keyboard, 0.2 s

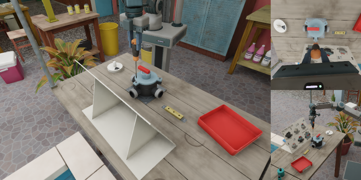R -11 295 635, 0 100 0, 75 0 -66, 30. Camera 581, -2 65 76, 100 3 0

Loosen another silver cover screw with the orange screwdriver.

> r2 e25 x10
